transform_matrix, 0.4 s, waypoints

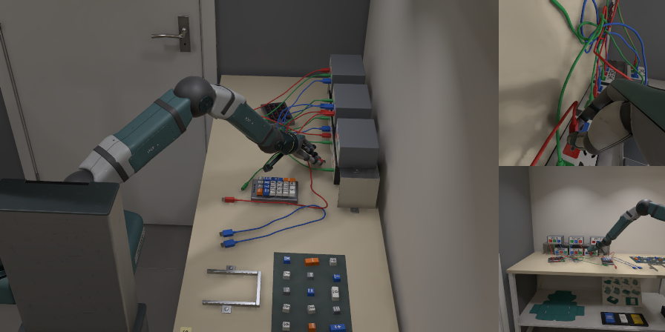R 586 -549 38, 1 -77 -64, 100 2 -1, 4, tips 14 33 125, 16 59 126, 7 45 63. Base. Camera -987 -426 1184, 80 5 -60, 6 -100 0
matrix: -0.023 1.000 0.013 0.586 0.638 0.024 -0.770 -0.549 -0.770 -0.010 -0.638 0.038; gripper: 0.004; thumb: 0.014 0.033 0.125; index: 0.016 0.059 0.126; middle: 0.007 0.045 0.063
base: 0.000 0.000 0.000

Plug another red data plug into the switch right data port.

matrix: -0.016 1.000 0.017 0.585 0.627 0.023 -0.778 -0.555 -0.779 -0.001 -0.628 0.037; gripper: 0.000; thumb: 0.015 0.043 0.122; index: 0.017 0.048 0.123
